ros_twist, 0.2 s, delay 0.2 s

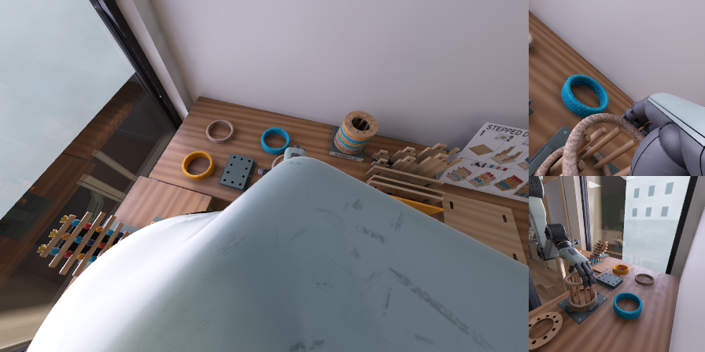R 176 -421 975, -2 -7 -100, 32 -95 6, 115, tips 20 -27 139, 28 135 144, 5 134 145, -16 131 143. Base. Head -57 64. Camera 63 -50 1672, 24 -37 -90, -84 -54 0

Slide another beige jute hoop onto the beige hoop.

twist: {linear: {x: 0.000, y: 0.002, z: -0.043}, angular: {x: 0.00, y: 0.00, z: 0.00}}
gripper: {position: 0.115}
thumb: {thumb_x: -0.007, thumb_y: -0.004, thumb_z: -0.001}
index: {index_x: 0.000, index_y: 0.000, index_z: 0.000}
middle: {middle_x: 0.000, middle_y: 0.000, middle_z: 0.000}
ring: {ring_x: 0.000, ring_y: 0.000, ring_z: 0.000}
cmd_vel: {linear: {x: 0.000, y: 0.000}, angular: {z: 0.00}}
head: {pan: 0.00, tilt: 0.00}
